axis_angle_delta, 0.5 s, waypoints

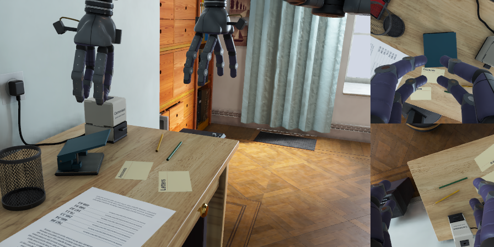R 613 75 213, 0 0 -100, 0 100 0, 151, tips 22 -87 176, 22 87 176, -22 87 176, -22 -87 176. L 745 387 189, 9 9 -99, 59 -81 -2, 23, tips 22 23 176, 22 -19 176, -22 -19 176, -22 19 176. Camera 122 902 363, 55 -78 -29, -82 -58 2

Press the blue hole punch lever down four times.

right position: 0.0 0.0 0.0
left position: 3.2 -0.6 -3.4; rotation: 0.09 -0.37 0.93 5.0; gripper: 2.3; thumb: 0.0 -0.2 0.0; index: 0.0 -0.2 0.1; middle: 0.0 -0.2 0.1; ring: 0.0 0.2 0.1
